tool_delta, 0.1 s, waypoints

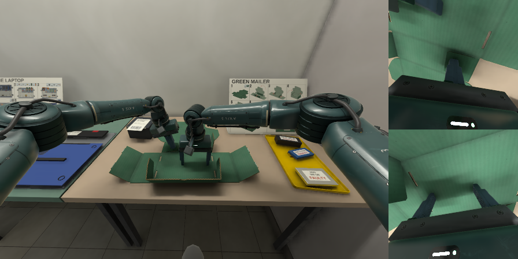R 4 391 375, 0 100 1, -100 0 1, 90. L -100 383 469, 26 97 0, -97 26 0, 0. Base. Camera 406, 0 53 85, 100 0 0

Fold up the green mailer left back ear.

R500500517498501500500 L499500485500500500500 B501500500
